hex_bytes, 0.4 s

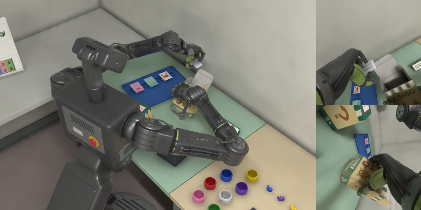R 105 1260 1355, 33 80 50, -81 -3 59, 96, tips 16 -13 123, 21 105 124, 4 101 126, -13 100 122, -28 105 102. L 153 1145 1462, 15 99 1, -76 12 -64, 19, tips 17 -23 107, 17 -69 107, 6 -44 65, -10 -42 57, -22 -41 52. Base. Camera 1396, -1 69 72, 100 2 0

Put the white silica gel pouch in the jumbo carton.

8008008008008008001AB8008008008008008007EE8017FF80C7ED8078008008009CD8EC9BA86F84B7C9F55800800800800800800800800800800800800800800800800800800
